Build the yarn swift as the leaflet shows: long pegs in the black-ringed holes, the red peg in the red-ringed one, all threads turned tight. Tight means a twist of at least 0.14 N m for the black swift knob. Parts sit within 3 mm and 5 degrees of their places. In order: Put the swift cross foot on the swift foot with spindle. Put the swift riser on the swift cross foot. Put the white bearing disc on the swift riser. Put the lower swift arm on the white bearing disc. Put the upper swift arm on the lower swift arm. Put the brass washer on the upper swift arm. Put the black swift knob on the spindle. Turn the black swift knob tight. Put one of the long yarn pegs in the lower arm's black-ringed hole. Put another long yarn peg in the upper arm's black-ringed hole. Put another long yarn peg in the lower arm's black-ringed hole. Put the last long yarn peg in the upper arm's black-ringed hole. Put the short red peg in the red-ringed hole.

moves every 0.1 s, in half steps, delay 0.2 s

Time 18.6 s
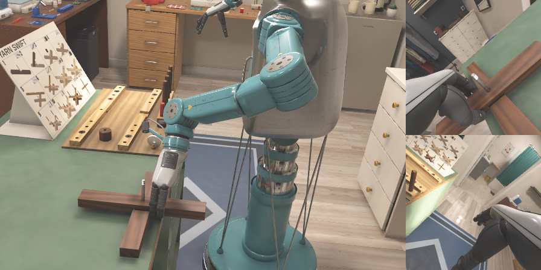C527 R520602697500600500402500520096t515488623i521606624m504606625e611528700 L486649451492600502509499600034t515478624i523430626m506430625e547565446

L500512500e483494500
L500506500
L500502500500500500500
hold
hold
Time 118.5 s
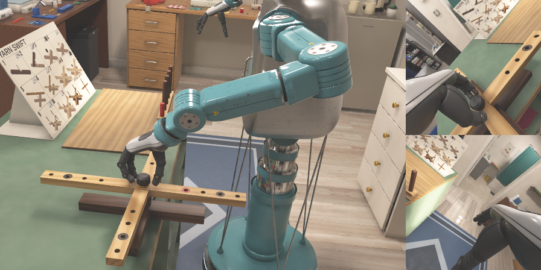C527 R520602697500600500402500520096t515488623i521606624m504606625e611527699 L476631453501600500598499480040t515481625i524426625m506426625e565556446

hold
hold
L501500502t500494500i500505500m500505500
hold
Li500505500
Lt500495500i500505500m500505500
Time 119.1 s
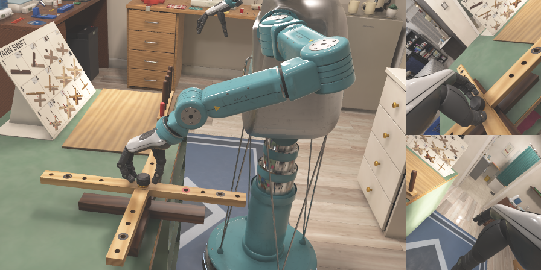C527 R520602697500600500402500520096t515488623i521606624m504606625e611527699 L476631453500600500599500483032t516477625i524430625m506430625e565555447

Li500505500
Lt499500500i500505500m500499500
Lt500492498i500503499m500503499
L500502500500504500500t502477493i499509497m500510496
L502504499500526500500t504465486i498516494m499517493
L502504499500552500500t503472490i498513496m499513495
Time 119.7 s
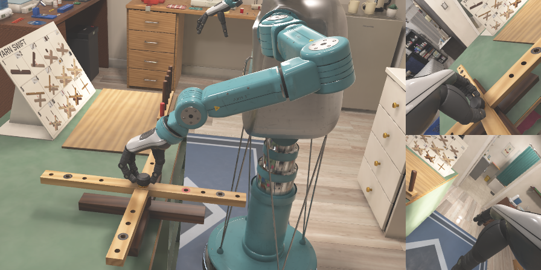C527 R520602697500600500402500520096t515488623i521606624m504606625e611527699 L476631454500600500598500482026t515474624i524434626m506432625e565555447

L500504500500572500500t502471489i497514495m499514494
L500504500500586500500m500514495
L500506500500596500500t502466486i497517494m500517494
L500506500499606498500t503463483i498519493m500518493
L500504500499616498500
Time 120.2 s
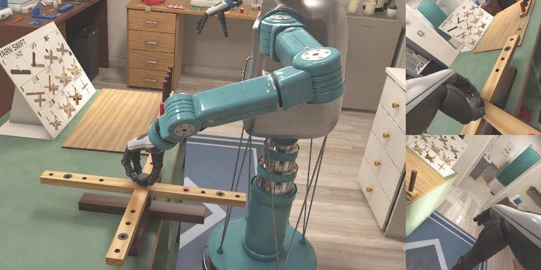C527 R520602697500600500402500520096t515488623i521606624m504606625e611527699 L476631453500600500573500432022t516471624i523435625m506433624e556562446

L500504500499620498500
L498504501499618498500
L498504501499618498500
L499506503497620499500e407496537
L501506502497620499500
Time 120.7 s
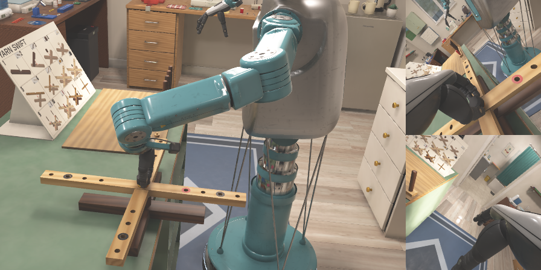C527 R520602697500600500402500520096t515488623i521606624m504606625e611527699 L476631453499600501479501402022t517471624i524435625m506434625e528563450

L501504502497610499500
L501504502497588499500
L501504502497560499500
L500504500497530499500t500463483
hold
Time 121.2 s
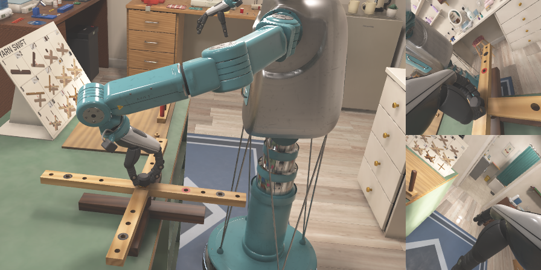C527 R520602697500600500402500520096t515488623i521606624m504606625e611527700 L476631453499600501409500458022t518472624i524435625m506434625e517562456

hold
L501502502t499469487i498515495m500514494
L501498502t499488497i499506499m500505499
Lt500501500i500499500m500499500
L500500500500496500500
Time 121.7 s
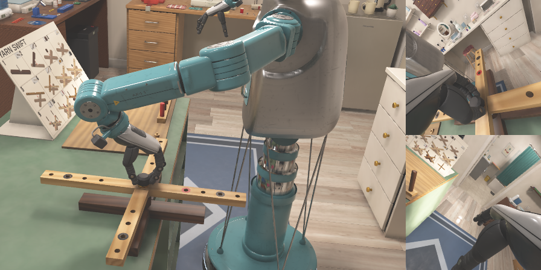C527 R520602697500600500402500520096t515488623i521606624m504606625e611527700 L476631453500600500406500465022t517472624i525435625m506434625e516562456

L500500500500474500500t500501500i500498500m500498500
L500500500500446500500t500501500i500498500m500498500
L502500499498416501500t500505500i500495500m500495500
L502500499500396500500t499507500i499492500m500494500
L502500499500386500500t498506499m500496500
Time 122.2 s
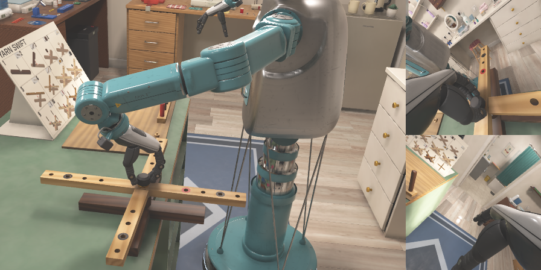C527 R520602697500600500402500520096t515488623i521606624m504606625e611527700 L476631453500600500419500442029t517475625i525432625m506431625e519563455

L502500499500382500500t498502500i499498500
L502500499500382500500
Re500500500 L502500499500382500500i500501500e613504471
L502500499500382500500
L501502504503384501500
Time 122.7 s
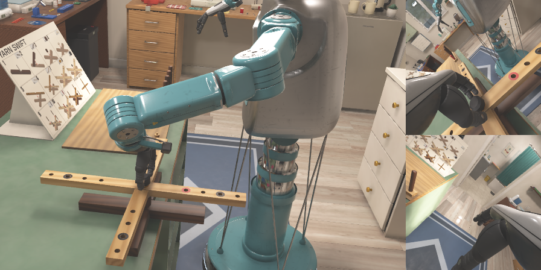C527 R520602697500600500402500520096t515488623i521606624m504606625e611527700 L476631453501600499509499400040t515481624i523426625m506426625e541562447

L501500502501392502500
L501498502499400503500
L500498500499410503500
L500498500501424502500e531466504
L499498503501448504500
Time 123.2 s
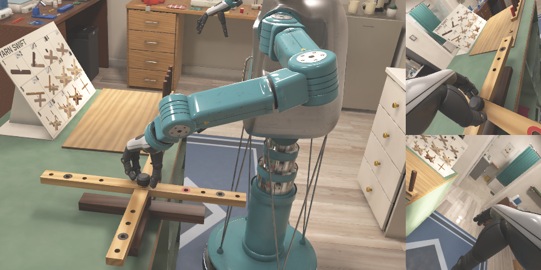C527 R520602697500600500402500520096t515488623i521606624m504606625e611527700 L476631453501600499588498453040t515481625i524426625m506426625e563558446

L499498503501474504500
L499500503
hold
hold
L502500499499502498500t500496500i500502500m500502500
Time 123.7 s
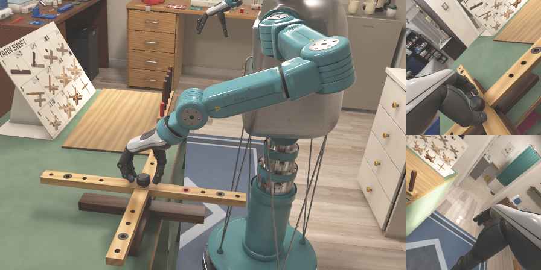C527 R520602697500600500402500520096t515488623i521606624m504606625e611527700 L476631454500600500599500483040t515481625i524426625m506426625e565555447

Lt500494500i500504500m500505500
Li500504500
Lt500495500i500504500m500505500
Lt500495500i500504500m500505500
Lt500495500i500504500m501500500
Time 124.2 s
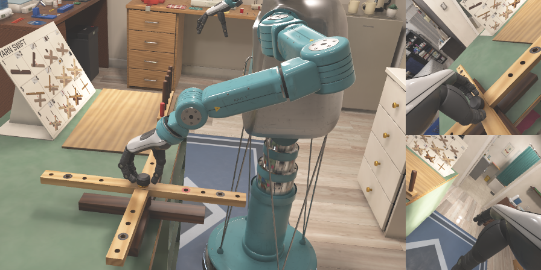C527 R520602697500600500402500520096t515488623i521606624m504606625e611527700 L476631454500600500598500482030t516475625i524430625m506431625e565555447

Lt499500500i500504500m500499500
L500502500500504500500t500498499i501500500m500502499
L500504500500524500500t501483495i499506498m499510497
L501504497499550498500t503471490i498512496m499515495
L501504497501574497500t502471490i498513496
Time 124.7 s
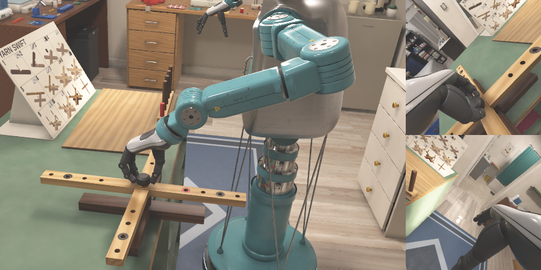C527 R520602697500600500402500520096t515488623i521606624m504606625e611527700 L476631454500600500598500479027t515474625i524433625m506431625e565556446

L500504500502588499500t502469488i498515496m500516494
L500504500501600502500t502467486i498516495m500517493
L500504500500610500500t502463483i498518494m500519492
L500504500499616498500
L498504501499618498500
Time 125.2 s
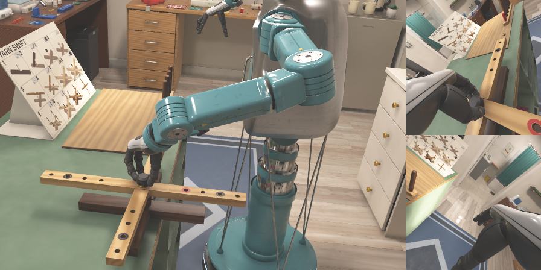C527 R520602697500600500402500520096t515488623i521606624m504606625e611527700 L476632453500600500558500418022t517471624i524435625m506433625e550562446

L500504500499620498500
L501504502499620498500
L501504502499620498500e407496537
L501504502499618498500
L499504503497608499500
